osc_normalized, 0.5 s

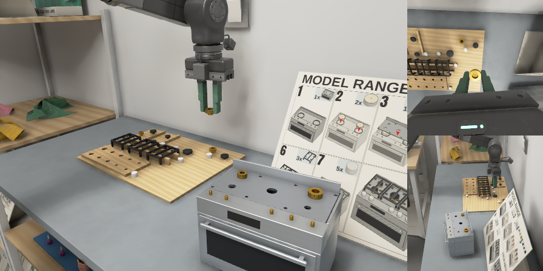R 670 -268 172, 0 0 -100, -5 -100 0, 27. Base. Camera 5 -650 393, 80 49 -36, 51 -86 -4

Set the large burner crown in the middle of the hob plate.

[-0.520, -0.527, 0.048, 0.000, 0.000, 0.000, 0.69, 0.000, 0.000, 0.000]
